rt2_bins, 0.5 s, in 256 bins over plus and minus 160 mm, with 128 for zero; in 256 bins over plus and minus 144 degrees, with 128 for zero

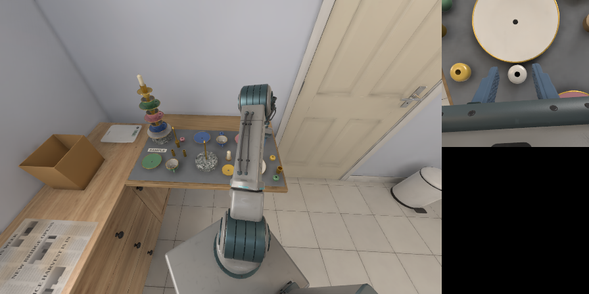R 405 -375 887, -33 37 -87, 73 68 1, 46. Base. Head -31 48. Camera -9 109 1553, 58 -35 -74, -52 -86 0

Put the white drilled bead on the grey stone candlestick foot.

0 129 129 109 128 128 128 147 128 128 128 128 128
